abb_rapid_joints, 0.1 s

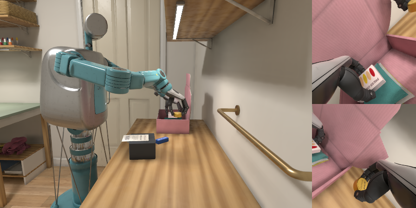R joints 85 31 -83 98 44 -72 64, 589 -94 142, 3 1 -100, 99 14 3, 36, tips 16 20 124, 21 71 125, 4 71 125. L joints 71 36 -76 101 33 -74 66, 572 144 80, 2 0 -100, -100 2 -2, 54, tips 15 -11 125, 21 -79 126, 4 -80 125. Torso joints 261. Base. Camera 535 -1076 378, -6 98 -19, 100 6 0
T_ROB_R: MoveAbsJ [85.1,30.7,-83.1,98.1,43.5,-71.6,63.6], vmax, fine, tool0;
T_ROB_R: g_MoveTo 36.0;
T_ROB_R: Set_thumb [15.7,20.3,124.1];
T_ROB_R: Set_index [21.0,71.2,125.3];
T_ROB_R: Set_middle [4.0,71.5,125.0];
T_ROB_L: MoveAbsJ [70.7,35.8,-75.7,101.0,32.6,-73.6,65.6], vmax, fine, tool0;
T_ROB_L: g_MoveTo 53.9;
T_ROB_L: Set_thumb [14.6,-10.5,124.5];
T_ROB_L: Set_index [20.9,-79.2,125.7];
T_ROB_L: Set_middle [4.1,-79.7,125.4];
Set_torso [260.9];
Set_base [0.0,0.0,0.0];

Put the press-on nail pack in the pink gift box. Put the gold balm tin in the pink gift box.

T_ROB_R: g_MoveTo 21.2;
T_ROB_R: Set_thumb [16.4,38.2,120.1];
T_ROB_R: Set_index [20.4,58.8,122.4];
T_ROB_R: Set_middle [4.8,64.4,123.1];
T_ROB_L: MoveAbsJ [68.5,34.7,-76.4,98.8,29.9,-72.1,67.1], vmax, fine, tool0;
T_ROB_L: g_MoveTo 38.9;
T_ROB_L: Set_thumb [16.1,-30.4,122.5];
T_ROB_L: Set_index [20.3,-66.8,124.2];
T_ROB_L: Set_middle [3.8,-72.5,123.9];
Set_base [0.0,-0.2,0.0];
